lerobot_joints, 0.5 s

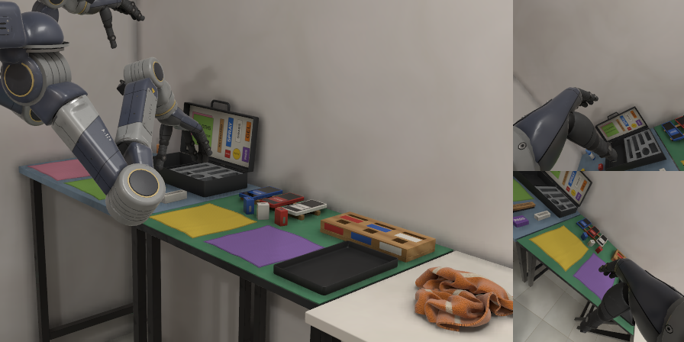R joints 69 49 -68 127 40 -98 31, 421 -246 238, 0 0 -100, 100 0 0, 96, tips 15 -12 123, 21 106 124, 4 106 125, -13 107 122, -28 104 102. L joints 5 66 -17 106 6 -97 19, 583 127 511, 60 -8 -80, -80 0 -60, 96, tips 15 12 123, 21 -106 124, 4 -106 125, -13 -107 122, -28 -104 102. Torso joints 636. Base. Camera -673 -1403 628, 74 62 -25, 65 -76 2
{"right_j1.pos": 69.2, "right_j2.pos": 48.6, "right_j3.pos": -68.1, "right_j4.pos": 127.3, "right_j5.pos": 39.9, "right_j6.pos": -97.9, "right_j7.pos": 30.6, "right_grip.pos": 100, "right_thumb_x.pos": 14.9, "right_thumb_y.pos": -12.0, "right_thumb_z.pos": 123.1, "right_index_x.pos": 21.1, "right_index_y.pos": 105.6, "right_index_z.pos": 124.2, "right_middle_x.pos": 3.9, "right_middle_y.pos": 106.3, "right_middle_z.pos": 125.3, "right_ring_x.pos": -12.6, "right_ring_y.pos": 106.7, "right_ring_z.pos": 121.6, "right_little_x.pos": -28.2, "right_little_y.pos": 104.4, "right_little_z.pos": 102.2, "left_j1.pos": 5.1, "left_j2.pos": 66.5, "left_j3.pos": -16.8, "left_j4.pos": 106.4, "left_j5.pos": 6.2, "left_j6.pos": -96.8, "left_j7.pos": 18.7, "left_grip.pos": 100, "left_thumb_x.pos": 15.1, "left_thumb_y.pos": 12.0, "left_thumb_z.pos": 123.1, "left_index_x.pos": 21.1, "left_index_y.pos": -105.7, "left_index_z.pos": 124.2, "left_middle_x.pos": 4.0, "left_middle_y.pos": -106.2, "left_middle_z.pos": 125.3, "left_ring_x.pos": -12.5, "left_ring_y.pos": -106.9, "left_ring_z.pos": 121.5, "left_little_x.pos": -28.1, "left_little_y.pos": -104.4, "left_little_z.pos": 102.2, "t1.pos": 636.2, "forward.pos": 0.0, "left.pos": 0.0, "turn_left.pos": 0.0}

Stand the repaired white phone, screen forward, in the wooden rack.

{"right_j1.pos": 69.0, "right_j2.pos": 48.7, "right_j3.pos": -68.0, "right_j4.pos": 127.3, "right_j5.pos": 39.9, "right_j6.pos": -98.0, "right_j7.pos": 30.7, "right_grip.pos": 100, "right_thumb_x.pos": 14.9, "right_thumb_y.pos": -12.0, "right_thumb_z.pos": 123.1, "right_index_x.pos": 21.1, "right_index_y.pos": 105.6, "right_index_z.pos": 124.3, "right_middle_x.pos": 3.9, "right_middle_y.pos": 106.3, "right_middle_z.pos": 125.3, "right_ring_x.pos": -12.6, "right_ring_y.pos": 106.7, "right_ring_z.pos": 121.6, "right_little_x.pos": -28.2, "right_little_y.pos": 104.3, "right_little_z.pos": 102.2, "left_j1.pos": 20.1, "left_j2.pos": 70.8, "left_j3.pos": -44.1, "left_j4.pos": 112.5, "left_j5.pos": 20.0, "left_j6.pos": -96.0, "left_j7.pos": 43.4, "left_grip.pos": 100, "left_thumb_x.pos": 15.1, "left_thumb_y.pos": 12.0, "left_thumb_z.pos": 123.1, "left_index_x.pos": 21.1, "left_index_y.pos": -105.7, "left_index_z.pos": 124.2, "left_middle_x.pos": 4.0, "left_middle_y.pos": -106.2, "left_middle_z.pos": 125.3, "left_ring_x.pos": -12.5, "left_ring_y.pos": -106.9, "left_ring_z.pos": 121.5, "left_little_x.pos": -28.1, "left_little_y.pos": -104.4, "left_little_z.pos": 102.2, "t1.pos": 635.7, "forward.pos": 0.0, "left.pos": 0.0, "turn_left.pos": 0.0}
